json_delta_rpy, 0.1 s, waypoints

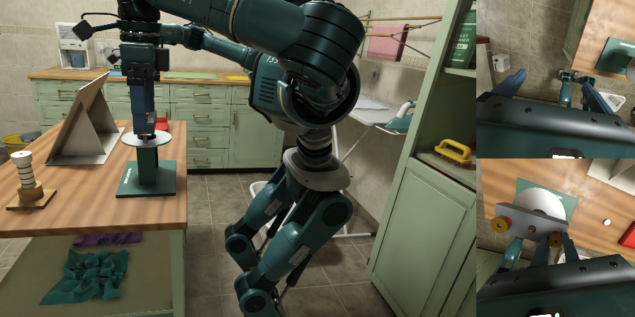R 476 -89 241, 0 0 -100, 53 -85 0, 26. L 422 318 320, 1 0 -100, 0 -100 0, 110. Base. Camera 343 859 469, -16 -90 -40, -99 15 6

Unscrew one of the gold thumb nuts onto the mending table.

{"right": {"position": {"x": -3.0, "y": 0.4, "z": -0.4}, "rotation": {"roll": 0.1, "pitch": 0.6, "yaw": 11.7}, "grip": 0.00}, "left": {"position": {"x": -0.4, "y": -0.4, "z": 0.2}, "rotation": {"roll": -0.1, "pitch": 0.7, "yaw": 0.0}}, "base": {"forward": -0.3, "left": -0.1, "turn_left": 0.0}}
